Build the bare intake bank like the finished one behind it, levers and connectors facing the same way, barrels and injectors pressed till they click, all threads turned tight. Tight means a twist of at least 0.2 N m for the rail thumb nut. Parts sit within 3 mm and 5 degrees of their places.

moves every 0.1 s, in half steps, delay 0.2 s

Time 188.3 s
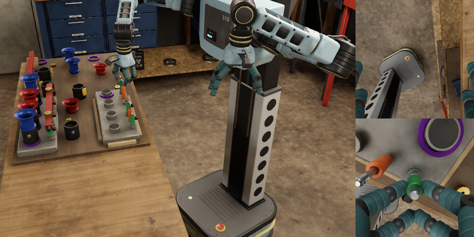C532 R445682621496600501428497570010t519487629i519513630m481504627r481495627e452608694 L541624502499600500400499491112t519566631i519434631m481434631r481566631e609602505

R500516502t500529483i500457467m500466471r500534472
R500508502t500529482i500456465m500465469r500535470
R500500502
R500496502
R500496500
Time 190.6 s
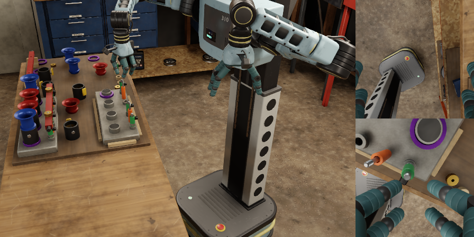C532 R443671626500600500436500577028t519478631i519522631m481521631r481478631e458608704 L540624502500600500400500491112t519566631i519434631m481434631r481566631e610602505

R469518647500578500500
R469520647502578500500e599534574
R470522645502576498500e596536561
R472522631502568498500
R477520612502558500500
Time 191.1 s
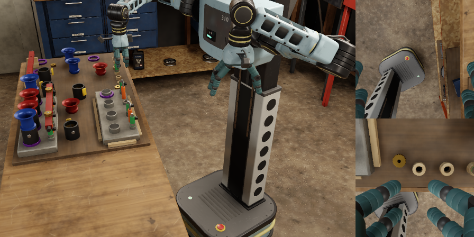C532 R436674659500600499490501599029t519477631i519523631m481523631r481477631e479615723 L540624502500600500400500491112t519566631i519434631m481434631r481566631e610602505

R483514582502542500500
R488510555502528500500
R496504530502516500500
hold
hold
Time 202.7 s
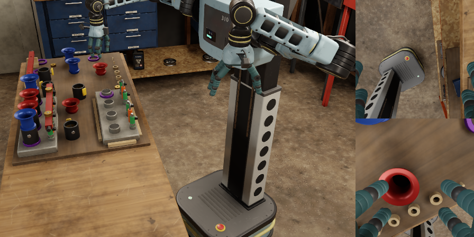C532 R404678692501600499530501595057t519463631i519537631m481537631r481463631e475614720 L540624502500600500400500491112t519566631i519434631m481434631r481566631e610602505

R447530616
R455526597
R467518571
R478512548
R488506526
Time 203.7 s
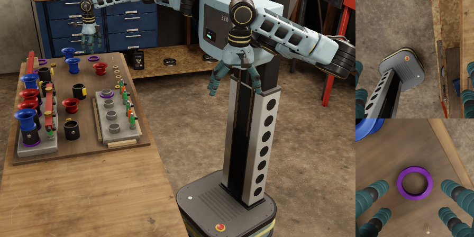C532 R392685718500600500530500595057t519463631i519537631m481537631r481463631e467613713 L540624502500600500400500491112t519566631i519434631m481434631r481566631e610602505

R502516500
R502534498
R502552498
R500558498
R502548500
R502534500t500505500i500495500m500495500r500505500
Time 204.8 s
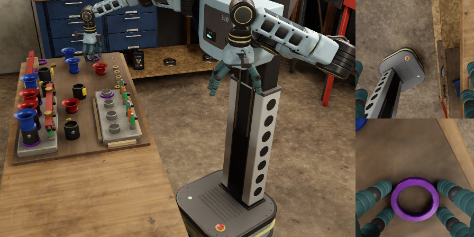C532 R392697718500600500530500595048t519468631i519532631m481534631r481467631e463615710 L541624502500600500400500491112t519566631i519434631m481434631r481566631e610602505

R502500500
R504488499i500501500r500501500
R506472489m500495500
R514450462500498500500t500503499i500495499r500504499
R525434430t500507498i500488498m500490498r500512498
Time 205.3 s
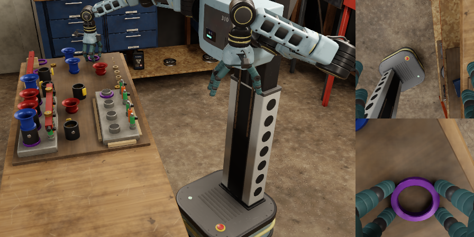C532 R392696717500600500530500595043t519471631i519530631m481532631r481469631e464615711 L540624502500600500400500491112t519566631i519434631m481434631r481566631e609602505

R535432399500496500500t500511497i500482496m500484496r500518496
R542440378500496500500m500483496r500518496
R544454366500494500500r500516496
R545466362498494498500t500508499i500486497m500486497r500515497
R546474358498494498500t500507499i500487497m500487497r500513497
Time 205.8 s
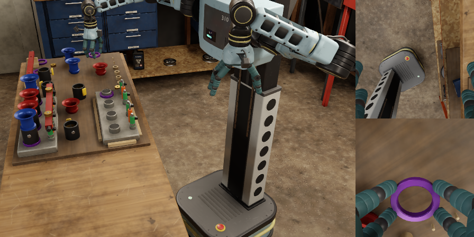C532 R399683694499600501527500596038t519473630i519527631m481530631r481471631e471613717 L540624502500600500400500491112t519566631i519434631m481434631r481566631e609602505

R548478359498494498500t500506499i500488497m500488497r500512497
R548482357i500489498m500489498r500511498
R548486357498494500500t499505499i500490498m500490498r500510498
R548490357498494500500i500491498m500491498e458484458 Le500500502
R549492355498494500500
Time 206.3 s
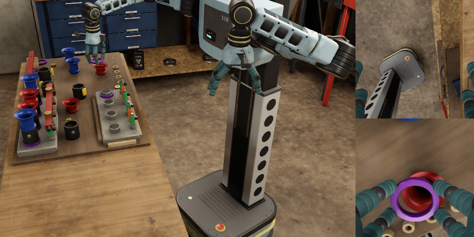C532 R407679668499600501523499597039t519473631i519528631m481530631r481471631e467612714 L540624502500600500400500491112t519566631i519434631m481434631r481566631e609602505

R548494357498494498500t500505499
R548496359m500490498
R548498359498494498500i500490498r500511498e445478419
R548500357498494500500
R548500357
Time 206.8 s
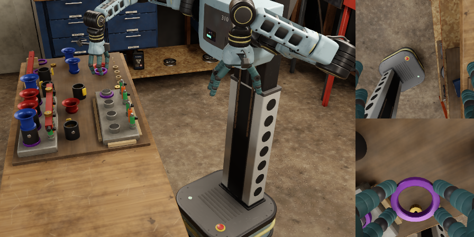C532 R418678634500600500519500598039t519473631i519528631m481531631r481471631e457608701 L540624502500600500400500491112t519566631i519434631m481434631r481566631e610602505

R548502359498494500500
R548502359498494500500
R545502364498494500500
R542504378498496500500e478492389
R536504397498496500500e487494405
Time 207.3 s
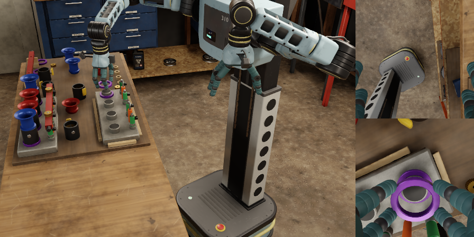C532 R426679608500600501515499599039t519473631i519528631m481531631r481471631e447606679 L540624502500600500400500491112t519566631i519434631m481434631r481566631e610602505

R526502426
R518502453
R509500475
hold
hold
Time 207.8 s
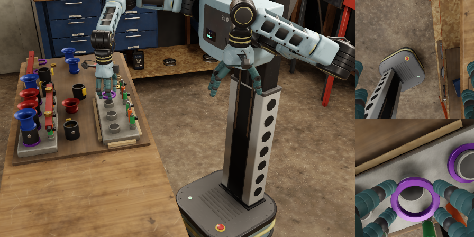C532 R432680592500600501513499599039t519473631i519528631m481531631r481471631e446605665 L541624502500600500400500491112t519566631i519434631m481434631r481566631e610602505

hold
R500510502
R497520504
R497528504
R498528502
R500528502
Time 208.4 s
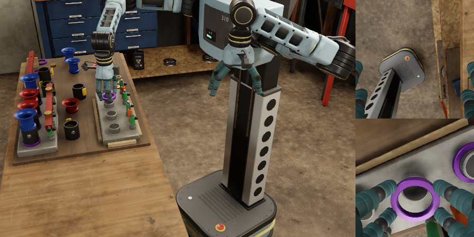C532 R431682591500600500513500599039t519473631i519528631m481531631r481471631e445606664 L541624502500600500400500491112t519566631i519434631m481434631r481566631e610602505

R502526502
R502524502
R502524502
R502522502
R502516502
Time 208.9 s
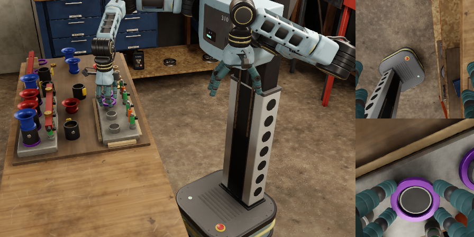C532 R431688591500600500513500599039t519473631i519528631m481531631r481471631e445609663 L541624502500600500400500491112t519566631i519434631m481434631r481566631e610602505

R502510502
hold
hold
hold
R500500502t499503500i501492499m501492499r501508499
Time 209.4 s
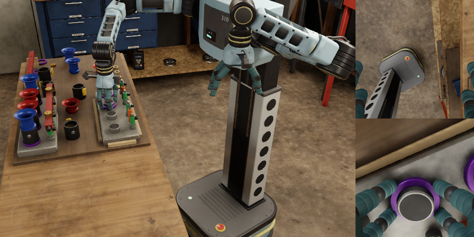C532 R431690591500600500513500599039t519473631i519528631m481531631r481471631e445610663 L541624502500600500400500491112t519566631i519434631m481434631r481566631e610602505

Rt500501500i500497500m500497500r500503500
R502498502t500499500i500501500m500501500r500499500
R502494502t500497500i500503500m500503500r500497500
R499480504t500495500i500505500m500505500r500495500
R494462507t500497500i500502500m500502500r500498500
R475442523500502500500t500497500i500503500r500498500
R452432543500506500500
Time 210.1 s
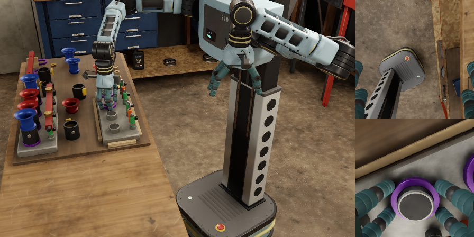C532 R431688591500600500513500599047t519469631i519531631m481534631r481467631e445609663 L540624502500600500400500491112t519566631i519434631m481434631r481566631e610602505

R421440567500510500500i500502500
R398458585500514500500t500499500
R386478597500514500500
R384494596500514500500
R396504588500514500500
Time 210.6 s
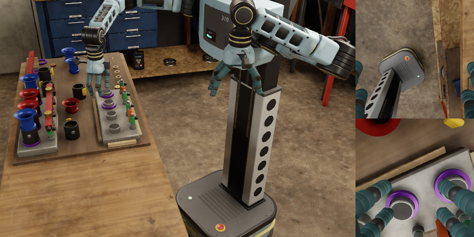C532 R417677603500600500519500598051t519467631i519533631m481534631r481466631e446606673 L541624502500600500400500491112t519566631i519434631m481434631r481566631e610602505

R410510577502512502500e501506506
R435510558502508502500
R457506538502506502500
R479504520
hold
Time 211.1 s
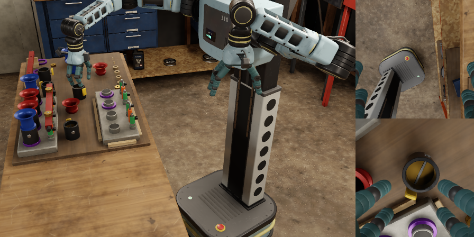C532 R397678619501600500527500596051t519466631i519533631m481534631r481466631e446608676 L540624502500600500400500491112t519566631i519434631m481434631r481566631e610602505

R499500504
hold
hold
R502510500500508500500
R500522498500516500500
R500534498
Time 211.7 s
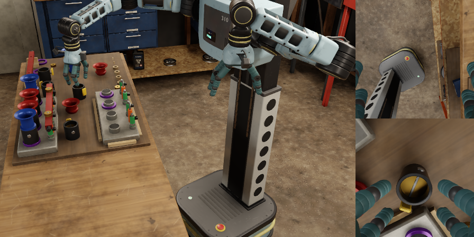C532 R395678620500600500529500596051t519466631i519533631m481534631r481466631e446608676 L540624502500600500400500491112t519566631i519434631m481434631r481566631e610602505

R500536500
R502534502
R504528503t500506500i500494500m500494500r500506500
R502520502t500512500i500489500m500488500r500512500
R502512500t500506500i500495500m500495500r500505500
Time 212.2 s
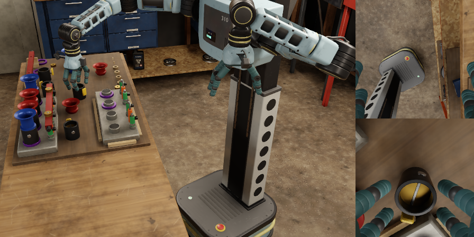C532 R395686620500600500535500594050t519467631i519533631m481534631r481467631e446611674 L540624502500600500400500491112t519566631i519434631m481434631r481566631e610602505

R502506500t500510498i500483496m500484496r500516496
R502504500t500522492i500465485m500466485r500534485
Rt500533483i500451469m500451469r500548469
R502502502t499532483i500452469r500548469
Rt499530485i500455471m500455472r500546471
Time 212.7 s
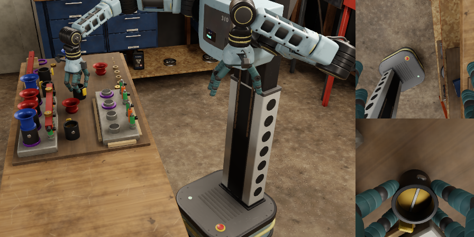C532 R395688620500600500535500594031t519477630i519524630m481524630r481475630e446611674 L540624502500600500400500491112t519566631i519434631m481434631r481566631e610602505

R502498502t499528486i500456472m500457474r500545473
R505490503500492500500t499528487i500456473r500544474
R512478502500478500500i500457474m500458475
R523464499500452502500t499527487r500543474
R534458493500428500500m500458476r500543475
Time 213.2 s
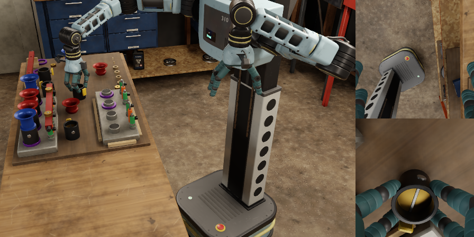C532 R395687620500600500533500594030t520478629i519524630m481524630r481476630e446611674 L540624502500600500400500491112t519566631i519434631m481434631r481566631e610603505

R541456490500410500500
R545458491500400500500
R545462491500394500500e506480520
R547464491500392500500
R547468491500392498500
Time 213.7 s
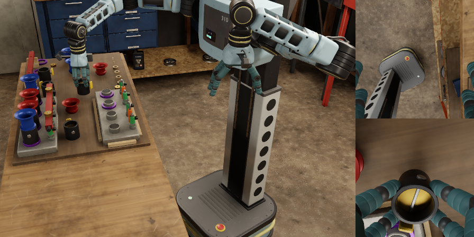C532 R403679618499600500477500597030t520478629i519524630m481524630r481476630e447608680 L540624502500600500400500491112t519566631i519434631m481434631r481566631e610602505

R547470491500394498500
R547472491500394498500
R547472491500394498500
R547474491500392498500
R547476491500392500500
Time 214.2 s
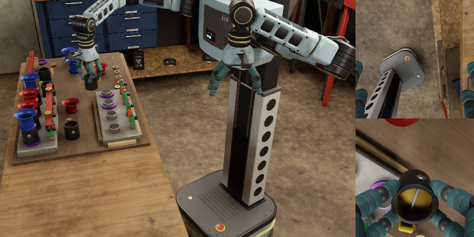C532 R413673616499600500411499545030t520478629i519524630m481524630r481476630e448606683 L540624502500600500400500491112t519566631i519434631m481434631r481566631e610602505

R547478491500394500500e503492507
R545480491500398500500e502490502
R540484492500408498500e502492502
R534490493500422498500e500498500
R526496495500442498500t499526488
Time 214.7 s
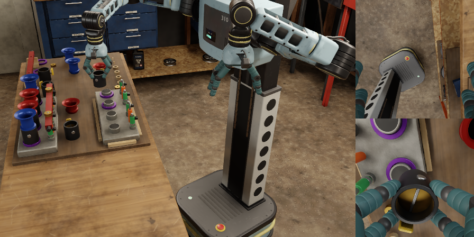C532 R421669614499600500403499478030t520478629i519524630m481524630r481476630e449604685 L540624502500600500400500491112t519566631i519434631m481434631r481566631e610602505

R517500497500462500500
R510502500500480500500
hold
hold
hold
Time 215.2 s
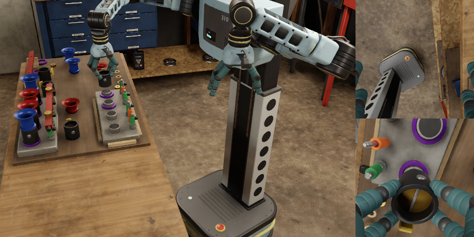C532 R426668613500600500416500446030t520478629i519524630m481524630r481476630e449604686 L540624502500600500400500491112t519566631i519434631m481434631r481566631e610602505

R502510502
R502522502500500502500
R502534502
R504536501
R504532501
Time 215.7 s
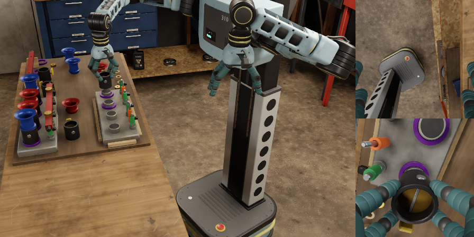C532 R426673613499600500416499445030t520478629i519524630m481524630r481476630e449606686 L540624502500600500400500491112t519566631i519434631m481434631r481566631e610602505

R502526502
R502520502
R502516502
R502516502
R502518502
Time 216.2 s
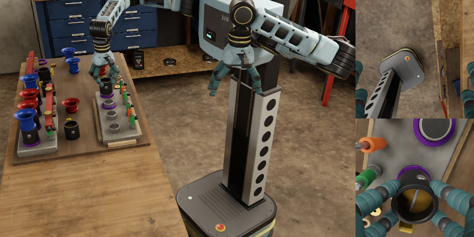C532 R426677613499600500416499445030t520478629i519524630m481524630r481476630e449607685 L541624502500600500400500491112t519566631i519434631m481434631r481566631e610602505

R500520502
R500522502
R500518502
hold
R502510502t499527488i501457473m501458475r501543474
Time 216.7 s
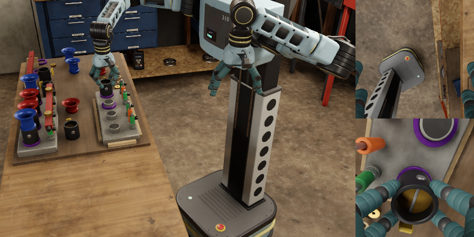C532 R426679613498600500416499445030t520478629i519523630m481524630r481476630e449608685 L541624502500600500400500491112t519566631i519434631m481434631r481566631e610602505

R502506502
R502502502t499528487i500457474m500457475
R502498502
R502496502
hold
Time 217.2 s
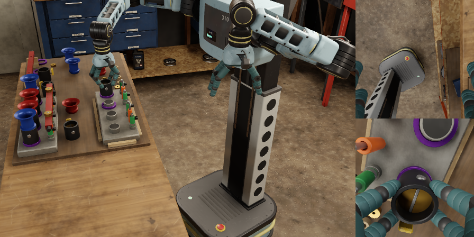C532 R426679613499600500416499445030t520478629i519524630m481524630r481476630e449608685 L540624502500600500400500491112t519566631i519434631m481434631r481566631e610602505

hold
R502500500t499521491i500465483m500466483r500535483
Rt500508498i500487496m500487496r500513496
Rt500499500i500501500m500501500r500499500
R502498502t500497500i500503500m500503500r500497500
Rt500495500i500505500m500505500r500495500
R502494502t499492500i500507500m500507500r500493500
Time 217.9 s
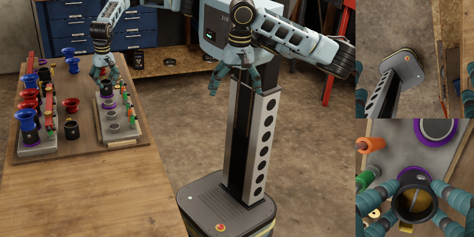C532 R426678613499600500416499445036t520475630i519526631m481527630r481473630e449608685 L540624502500600500400500491112t519566631i519434631m481434631r481566631e610602505

R502484500t499492501i500507500m500507500r500493500
R502470500500500498500t499495502i500505501m500504501r500496501
R502442502t500498501i500502501e502478500
R500416502e504466501
R502396502
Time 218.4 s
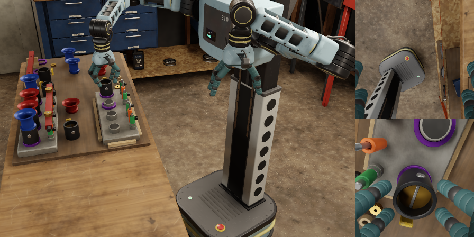C532 R426672613500600500416500445050t519467631i519533631m481533631r481467631e449606685 L540624502500600500400500491112t519566631i519434631m481434631r481566631e610602505

R502390500
R502396500
R502412502
R502436502
R502456502
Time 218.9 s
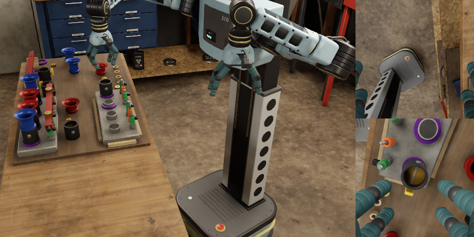C532 R426651613500600500416500445050t519467631i519533631m481533631r481467631e450600686 L540624502500600500400500491112t519566631i519434631m481434631r481566631e610602505

hold
R502490502
hold
hold
hold
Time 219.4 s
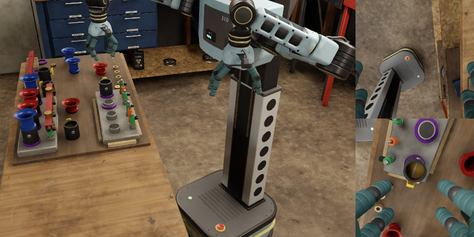C532 R426647613500600500416500445050t519467631i519533631m481533631r481467631e450598686 L540624502500600500400500491112t519566631i519434631m481434631r481566631e610602505

B500498503
B498492512
B496482526
B495473540
R498500510498500500500 B494465552
B493458562
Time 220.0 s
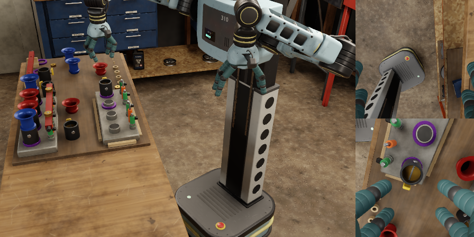C532 R425647609500600501420500440050t519467631i519533631m481533631r481467631e444598684 L547625506500600500401500484112t519566631i519434631m481434631r481566631e615602514

B492453569
B492450574
B492448576
B492448576
B492451572
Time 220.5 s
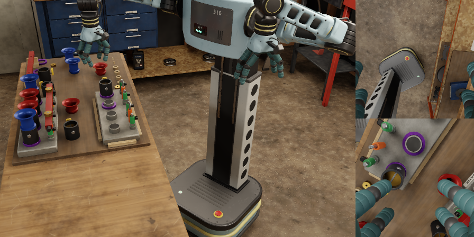C532 R420647597500600500438500421050t519467631i519533631m481533631r481467631e420598674 L565624529500600500409500459112t519566631i519434631m481434631r481566631e629602553

B493455566
R502498500 B493461558
B494468548
B495476536
B497485522
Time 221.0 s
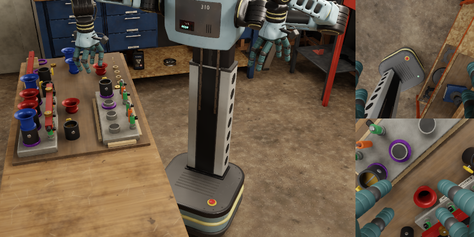C532 R419647585500600500459500409050t519467631i519533631m481533631r481467631e402598660 L575624554500600500421500438112t519566631i519434631m481434631r481566631e633602591

hold
hold
B500500500
R504504503 L504506503
R499518504e500518498 L499518506e500518500
